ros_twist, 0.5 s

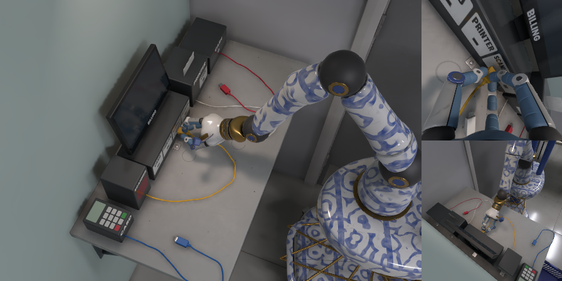R 617 -164 56, 79 -27 -55, -3 -91 41, 8, tips 0 -17 147, 2 1 140, -14 9 147. Camera 493 611 1300, 3 -51 -86, -100 -6 0

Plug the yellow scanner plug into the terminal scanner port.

twist: {linear: {x: 0.013, y: -0.005, z: 0.000}, angular: {x: 0.00, y: 0.00, z: 0.00}}
gripper: {position: 0.000}
thumb: {thumb_x: 0.000, thumb_y: 0.008, thumb_z: -0.007}
index: {index_x: -0.009, index_y: -0.005, index_z: -0.006}
middle: {middle_x: 0.010, middle_y: -0.007, middle_z: -0.009}
